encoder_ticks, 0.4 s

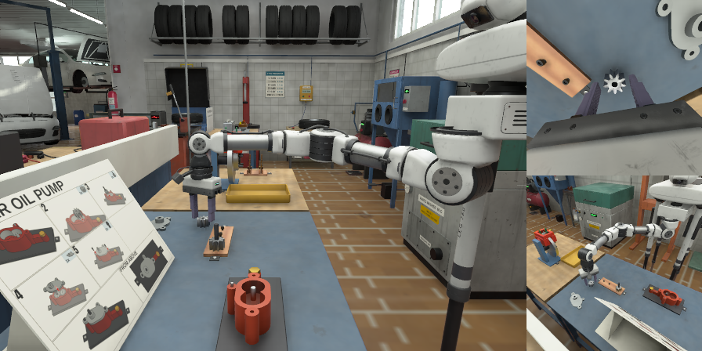R joints 48 96 -93 59 96 -91 124, 866 -205 33, 0 0 -100, 92 -39 0, 51. Torso joints 534. Base. Camera 605 741 383, 8 -97 -23, -100 -8 0
2592,3138,992,2722,3145,1015,3460,51,534,0,0,2048

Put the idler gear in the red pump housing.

2596,3137,994,2730,3143,1020,3464,33,534,0,0,2048
